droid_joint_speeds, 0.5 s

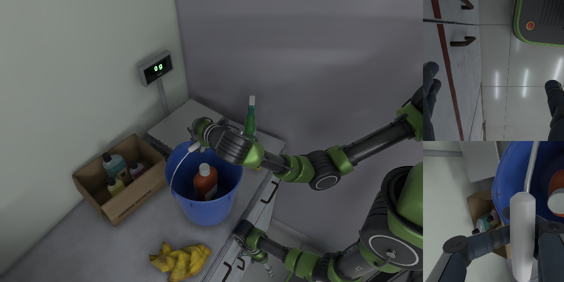R joints -49 51 80 -63 -75 -137, 672 193 1389, 63 -14 -76, -75 15 -65, 0, tips 0 20 125, 12 19 148, -12 18 146. L joints 0 -1 76 0 -115 0, 365 222 803, 0 0 -100, -100 0 0, 126, tips 0 75 145, 12 -74 147, -12 -74 147. Torso joints 788. Camera 208 623 2064, 45 -50 -74, -79 -62 -5

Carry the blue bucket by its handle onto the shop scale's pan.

[0.09, 0.30, -0.02, 0.14, -0.08, -0.28, 1.00, 0.000, 0.007, -0.011, 0.000, -0.018, -0.008, 0.000, -0.010, 0.003, 0.00, 0.00, 0.00, 0.00, 0.00, 0.00, 0.00, 0.000, 0.000, 0.000, 0.000, 0.000, 0.000, 0.000, 0.000, 0.000, 0.000]
